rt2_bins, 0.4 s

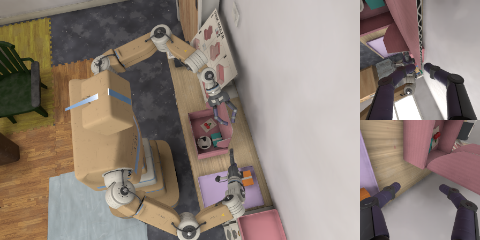R 559 -173 109, 25 79 -55, -11 59 80, 75, tips 0 -46 146, 0 46 146. L 552 -49 294, 29 -70 -65, 91 0 41, 15, tips 0 15 146, 0 -16 147. Base. Camera 298 -492 1506, 3 38 -92, 98 -20 -5

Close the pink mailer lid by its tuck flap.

0 128 128 128 128 128 128 103 128 128 128 128 128 128 129 128 117 128 128 129 255 128 122 128 128 133 128 128 128 128
